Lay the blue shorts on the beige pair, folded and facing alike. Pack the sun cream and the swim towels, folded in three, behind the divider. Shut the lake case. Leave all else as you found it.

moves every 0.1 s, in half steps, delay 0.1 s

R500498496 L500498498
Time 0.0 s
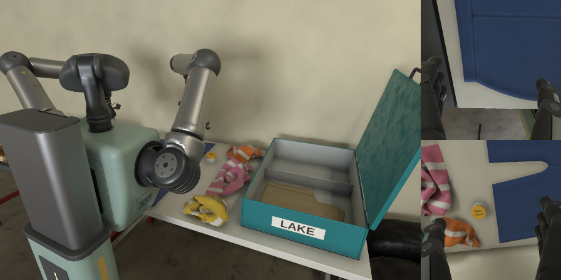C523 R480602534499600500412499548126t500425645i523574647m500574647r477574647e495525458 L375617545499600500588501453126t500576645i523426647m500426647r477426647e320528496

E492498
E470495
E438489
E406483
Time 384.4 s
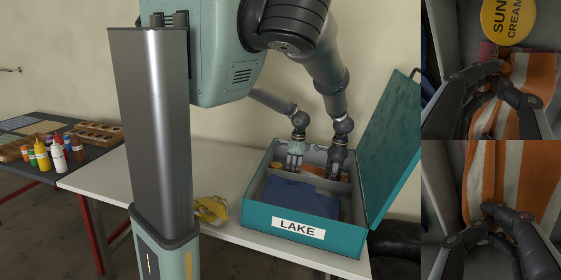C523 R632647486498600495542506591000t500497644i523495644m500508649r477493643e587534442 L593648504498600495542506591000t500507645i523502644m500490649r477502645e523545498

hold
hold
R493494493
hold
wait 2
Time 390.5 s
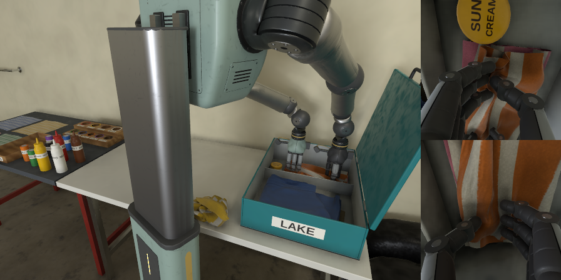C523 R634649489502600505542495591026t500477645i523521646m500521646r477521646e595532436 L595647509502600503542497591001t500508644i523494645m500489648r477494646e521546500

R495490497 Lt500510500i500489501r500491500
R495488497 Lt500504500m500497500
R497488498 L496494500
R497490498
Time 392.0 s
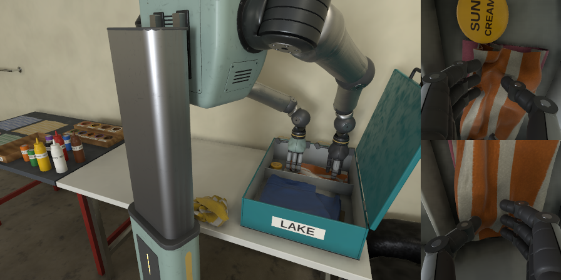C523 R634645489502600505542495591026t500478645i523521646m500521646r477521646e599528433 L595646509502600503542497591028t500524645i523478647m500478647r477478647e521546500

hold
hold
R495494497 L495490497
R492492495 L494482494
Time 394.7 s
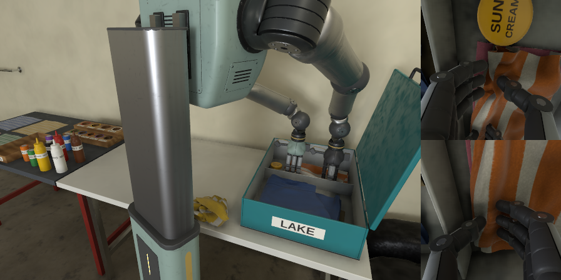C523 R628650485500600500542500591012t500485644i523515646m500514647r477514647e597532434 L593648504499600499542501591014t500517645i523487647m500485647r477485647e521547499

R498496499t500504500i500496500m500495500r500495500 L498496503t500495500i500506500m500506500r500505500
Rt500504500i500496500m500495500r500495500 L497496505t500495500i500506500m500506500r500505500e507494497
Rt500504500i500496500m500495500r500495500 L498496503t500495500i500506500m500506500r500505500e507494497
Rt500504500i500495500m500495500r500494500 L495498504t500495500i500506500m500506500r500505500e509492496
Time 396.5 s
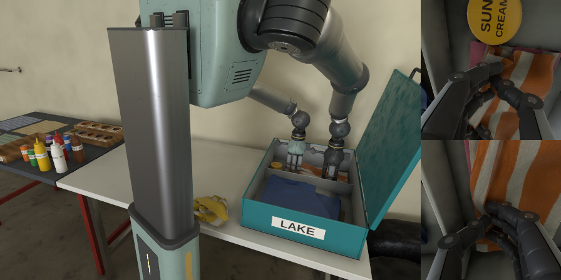C523 R628650485500600500542500591000t500491646i523501646m500508649r477496644e597532434 L594648507499600499542501591000t500509646i523507644m500492649r477501645e522545498

R503474502504504498500 L496478500505502496500
R507464504507504497500 L491472499509504496500
R507460504508504495500 L491468499510504495500
R510456506510502495500 L494462499510502495500
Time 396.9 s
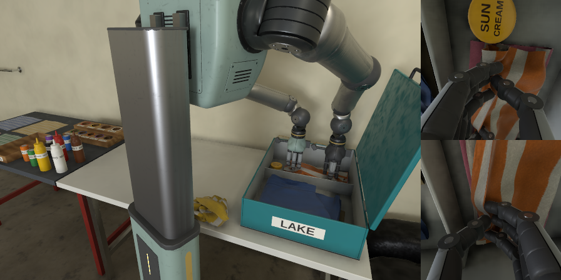C523 R630644487502600503544496590000t500491646i523501645m500508649r477495644e601528430 L594643507502600503544496590000t500509646i523507644m500492649r477501645e518549501

R508456505511498493500 L496458500510500495500
R506456506510496492500 L499460502510496495500
R506460506509496494500 L498464503510496495500
R506466506508498495500 L498468503509496496500
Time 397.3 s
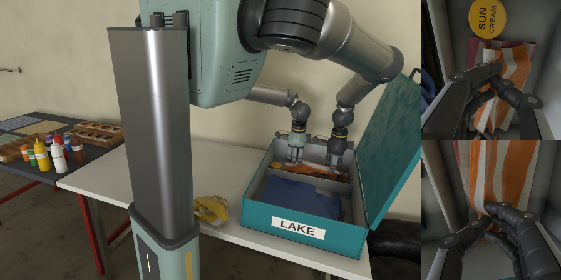C523 R631635489507599511543487589000t500491646i523501645m500508649r477495644e609522422 L594635507506599512543487589000t500509646i523507644m500492649r477501645e513552504

R503474502505498496500 L498474503507496497500
R502484501504498498500 L497484501
hold
hold
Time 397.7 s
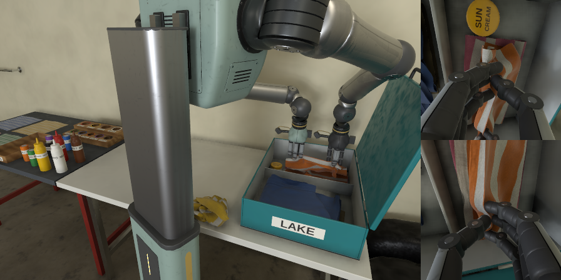C523 R632631490508598515541483589000t500491646i523501645m500508649r477495644e612518418 L594631507508598516541482589000t500509646i523507644m500492649r477501645e512553505

R499500497
hold
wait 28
R502492501502500497500 L499492506503500499500
R506482506506500494500 L501482510507500497500
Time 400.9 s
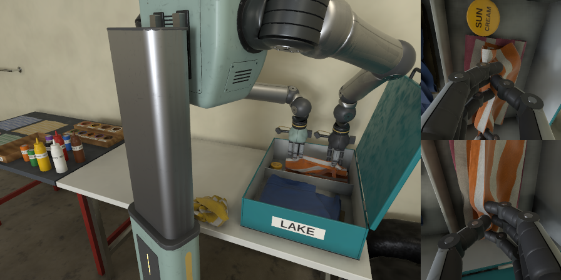C523 R632631490509598515541482589000t500491646i523501645m500508649r477495644e612518418 L594631507508598516541482589000t500509646i523507644m500492649r477501645e512553505

R510474511507500493500e506484499 L503474514509500496500
R511470512507500493500 L502470515510500495500
R512466515510498492500 L504466519510500495500
R512466515511498490500 L505466522512500496500
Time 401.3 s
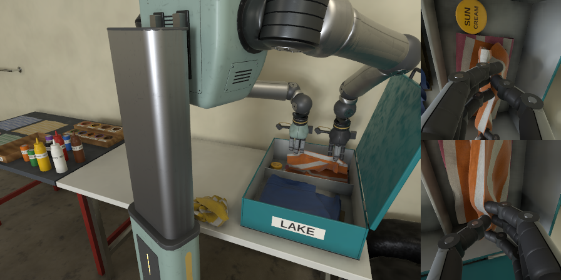C523 R634625493513597521540475588000t500491646i523501646m500508649r477495644e614515416 L596625511511597523541475588000t500509646i523507644m500492649r477501645e512553506

R514468516511500490500 L507468523512500496500
R514472518510502492500 L507472523512500496500
R515476521509502494500 L509474527510500495500
R517478522509500494500 L510478530510500495500
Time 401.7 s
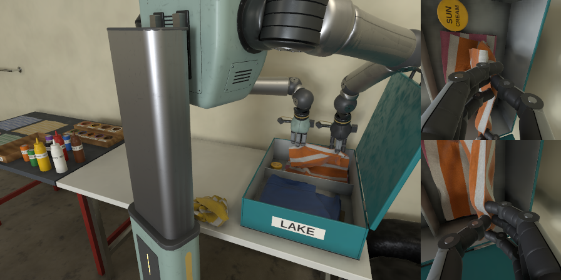C523 R637619498519594529539466586000t500491646i523501646m500508649r477495644e616512413 L599619515515594531540466585000t500509646i523507644m500492649r477500645e512551508

R517478522507500493500 L510480530508502495500
R514480518507502493500 L509480527507502497500
R511484516506502494500 L507484523507500497500
R510488511505502496500 L503488518507500497500
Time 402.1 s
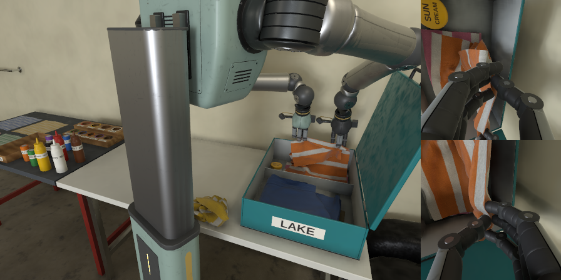C523 R640615503523591534537460583000t500491646i523501646m500508649r477495644e616511413 L602614521518592536540460582000t500509646i523507644m500492649r477500645e513549511

L498492511
R503498499
hold
hold
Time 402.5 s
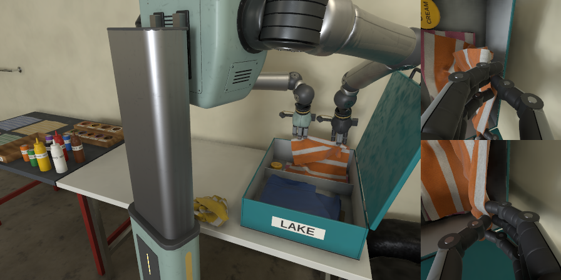C523 R640614504524590535537458583000t500491646i523501646m500508649r477495644e616511413 L603613523519591538540458581000t500509646i523507644m500492649r477500645e513548512

hold
hold
hold
hold
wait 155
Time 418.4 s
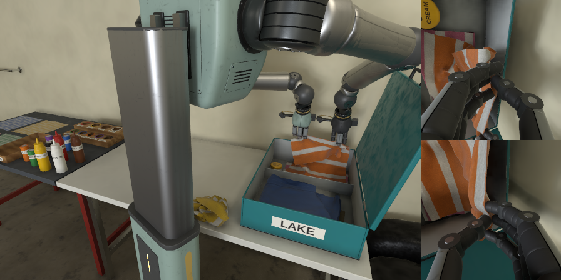C523 R640614504524590536537458582000t500491646i523501646m500508649r477495644e616511413 L603613523519591538540458581000t500509646i523507644m500492649r477500645e513548512

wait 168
Le506488506
L497498501e515472514
Le522460518
L496498502500500500500e523456519
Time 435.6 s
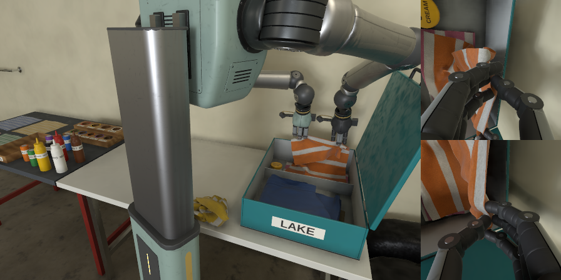C523 R640614504524590535537458582000t500492646i523501646m500508649r477495644e616511413 L603613523519590538540457581000t500509646i523507644m500492649r477500645e514545513

Le522454518
R502498497 L494498501e522454514
Le523452512
Le522452509
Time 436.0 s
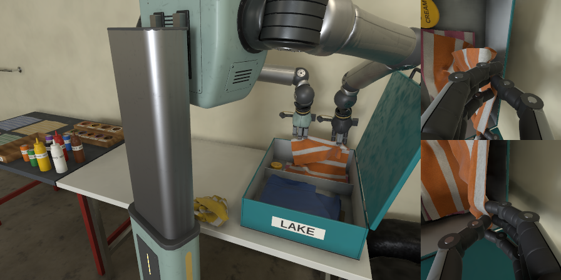C523 R641613504524590535537458583000t500492646i523501646m500508649r477495644e616511413 L603614523519590538540457581000t500509646i523507644m500492649r477500645e518536517

Le522452507
Le522452502
Le524450499
Le523452498
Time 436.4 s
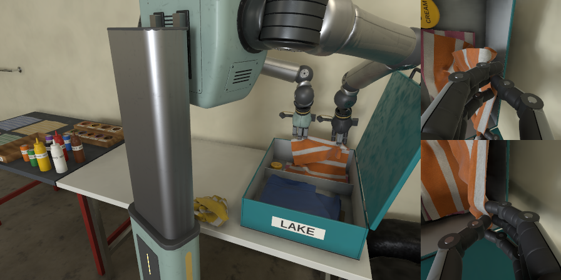C523 R641613504524590535537458582000t500492646i523501646m500508649r477495644e616511413 L603614523519590538540457581000t500509646i523507644m500492649r477500645e522526519

L496498502e519456496
Le520456491
Le523452486
R500500496 L496496502500502500500e520458487
